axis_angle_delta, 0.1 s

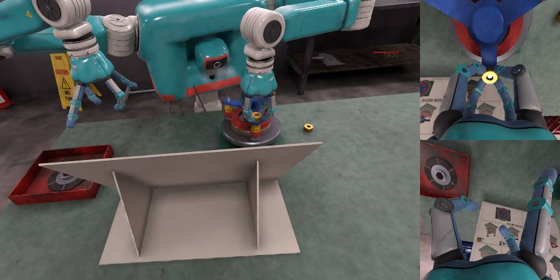R 326 -340 224, 0 0 -100, 75 66 0, 53, tips 0 -33 113, 92 0 112, 0 33 114, -96 0 108. L 416 11 144, -1 0 -100, -43 90 0, 22, tips 0 18 122, 18 0 122, 0 -18 123, -17 0 123. Base. Camera 854 -246 490, -74 21 -64, 34 94 -9

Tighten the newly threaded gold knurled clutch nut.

right position: 0.0 0.0 0.0; thumb: 0.0 0.0 0.0; index: 0.3 0.0 -0.3; middle: 0.0 0.1 0.0; ring: 0.1 0.0 0.0
left position: 0.0 0.0 0.1; rotation: 0.00 0.01 1.00 8.0; gripper: 0.9; thumb: 0.0 0.1 0.0; index: 0.1 0.0 0.0; middle: 0.0 -0.1 0.0; ring: -0.1 0.0 0.0
base: 0.0 0.0 0.0
